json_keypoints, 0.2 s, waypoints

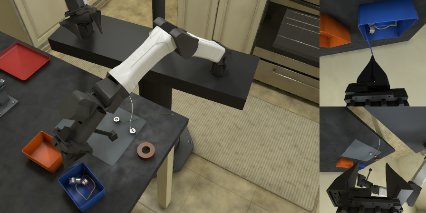R 213 -153 205, 37 51 -78, -56 79 26, 75. L 651 22 118, 76 -32 -57, 40 92 2, 0. Camera 894 413 876, -56 -25 -79, -40 92 0
{"right": {"points": [169.2, -213.9, 297.7, 239.8, -190.1, 192.3, 187.0, -115.0, 216.7]}, "left": {"points": [560.2, 61.0, 185.7, 655.3, 31.5, 118.0, 647.3, 13.2, 117.7]}}

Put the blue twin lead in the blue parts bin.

{"right": {"points": [169.2, -213.9, 297.6, 239.7, -190.0, 192.2, 186.9, -115.0, 216.6]}, "left": {"points": [563.0, 57.6, 165.8, 653.8, 30.1, 91.7, 645.8, 11.8, 91.3]}}
